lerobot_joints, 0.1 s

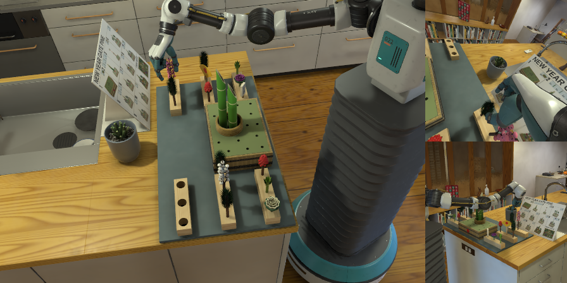R joints 67 39 41 50 -90 -31, 582 -513 207, -6 25 -97, 98 22 0, 34, tips 15 13 125, 15 81 126, 6 44 74, -10 40 66, -21 40 59. Torso joints 448. Base. Camera 987 550 1054, -32 -60 -74, -85 52 -6
{"j1.pos": 66.8, "j2.pos": 38.7, "j3.pos": 40.9, "j4.pos": 49.5, "j5.pos": -90.3, "j6.pos": -31.3, "grip.pos": 35, "thumb_x.pos": 15.2, "thumb_y.pos": 13.2, "thumb_z.pos": 124.5, "index_x.pos": 14.9, "index_y.pos": 80.7, "index_z.pos": 125.5, "middle_x.pos": 6.3, "middle_y.pos": 43.6, "middle_z.pos": 74.2, "ring_x.pos": -9.9, "ring_y.pos": 40.3, "ring_z.pos": 65.9, "little_x.pos": -20.9, "little_y.pos": 39.5, "little_z.pos": 59.3, "t1.pos": 447.9, "forward.pos": 0.0, "left.pos": 0.0, "turn_left.pos": 0.0}

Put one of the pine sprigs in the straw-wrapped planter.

{"j1.pos": 66.4, "j2.pos": 38.8, "j3.pos": 41.5, "j4.pos": 49.8, "j5.pos": -90.4, "j6.pos": -31.0, "grip.pos": 35, "thumb_x.pos": 15.2, "thumb_y.pos": 13.2, "thumb_z.pos": 124.2, "index_x.pos": 14.8, "index_y.pos": 80.9, "index_z.pos": 125.6, "middle_x.pos": 6.0, "middle_y.pos": 43.6, "middle_z.pos": 74.1, "ring_x.pos": -10.0, "ring_y.pos": 39.6, "ring_z.pos": 65.9, "little_x.pos": -21.4, "little_y.pos": 39.5, "little_z.pos": 59.3, "t1.pos": 448.0, "forward.pos": 0.0, "left.pos": -0.1, "turn_left.pos": 0.0}
